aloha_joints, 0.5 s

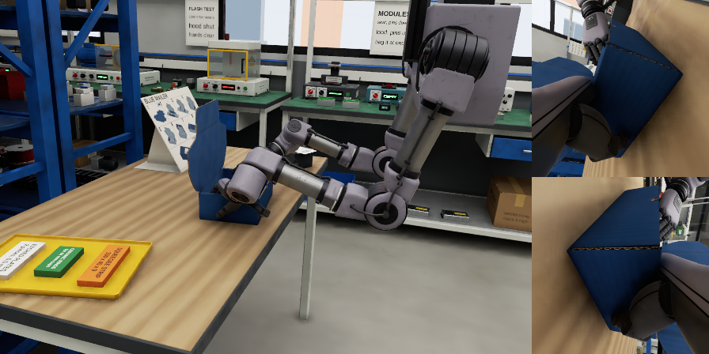R joints 8 -5 102 37 -67 -105, 568 -134 28, 73 1 -69, 4 100 6, 3, tips 13 39 123, 21 56 124, 5 58 125, -12 60 121, -32 64 109. L joints 11 -2 98 46 -73 -93, 560 116 23, 56 -17 -81, -7 97 -25, 9, tips 11 -42 122, 22 -65 124, 5 -67 125, -13 -70 121, -33 -72 110. Torso joints 444. Base. Camera 215 1202 498, 19 -93 -30, -98 -21 4
[0.199, -0.036, 1.706, 0.810, -1.273, -1.618, 0.09, 0.011, -0.042, 0.122, 0.022, -0.065, 0.124, 0.005, -0.067, 0.125, -0.013, -0.070, 0.121, -0.033, -0.072, 0.110, 0.138, -0.091, 1.776, 0.643, -1.177, -1.840, 0.03, 0.013, 0.039, 0.123, 0.021, 0.056, 0.124, 0.005, 0.058, 0.125, -0.012, 0.060, 0.121, -0.032, 0.064, 0.109, 0.444, 0.000, 0.000, 0.000]

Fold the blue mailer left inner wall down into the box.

[0.184, 0.084, 1.666, 1.119, -1.172, -1.656, 0.00, 0.021, -0.079, 0.099, 0.020, -0.048, 0.117, 0.005, -0.054, 0.120, -0.013, -0.064, 0.120, -0.034, -0.071, 0.109, 0.122, -0.081, 1.751, 0.669, -1.137, -1.885, 0.00, 0.021, 0.077, 0.100, 0.019, 0.035, 0.115, 0.005, 0.044, 0.119, -0.011, 0.054, 0.119, -0.032, 0.064, 0.109, 0.444, 0.000, 0.000, 0.000]
